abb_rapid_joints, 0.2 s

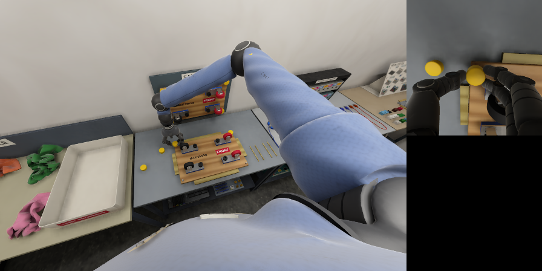R joints 89 10 -117 93 -64 -3 -100, 706 63 63, 0 -2 -100, 5 -100 2, 30, tips 0 -26 176, 15 26 178, -15 26 178. Torso joints 848. Camera 132 -19 857, 59 -13 -79, -22 -98 0
MoveAbsJ [88.6,10.0,-117.5,93.0,-63.6,-3.4,-100.2], vmax, fine, tool0;
g_MoveTo 30.0;
Set_thumb [0.0,-26.1,176.3];
Set_index [15.2,26.4,177.7];
Set_middle [-15.2,26.2,177.6];
Set_torso [848.5];

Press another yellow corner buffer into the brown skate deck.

MoveAbsJ [88.4,10.1,-117.8,92.6,-63.2,-3.9,-100.7], vmax, fine, tool0;
g_MoveTo 15.5;
Set_thumb [0.0,-12.6,171.5];
Set_index [15.2,15.0,174.1];
Set_middle [-15.2,15.9,174.8];
